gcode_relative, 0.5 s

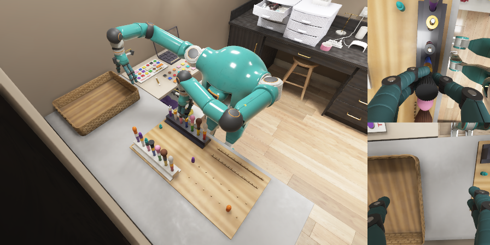R 416 -459 266, 0 0 -100, 0 100 0, 126, tips 0 -75 146, 12 74 147, -12 74 147. L 338 -66 160, -1 3 -100, -100 -4 1, 6, tips 0 13 145, 12 -6 146, -12 -14 147. Base. Camera 881 430 955, -47 -45 -76, -67 74 -2

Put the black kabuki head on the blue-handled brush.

T2 G91 G1 X-0.2 Y-0.6 Z-7.3 A1.4 B-0.4 C0.0 S0.0
